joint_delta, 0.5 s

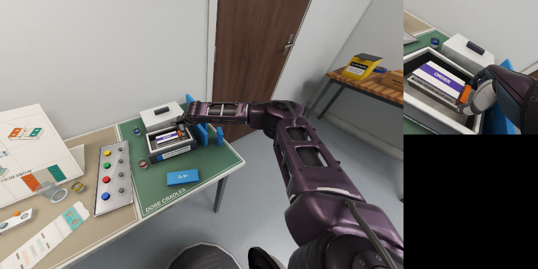R joints 84 31 -100 86 58 -46 65, 607 -48 72, -2 20 -98, 99 13 0, 35, tips 13 6 105, 13 69 106, 5 37 54, -8 35 47, -18 35 43. Torso joints 627. Base. Camera 129 -23 548, 66 -18 -73, -26 -96 0

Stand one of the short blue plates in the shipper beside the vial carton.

R585616524583645558270502t500499500i500504500m500499507r500499505l500498504 T501 B500500500
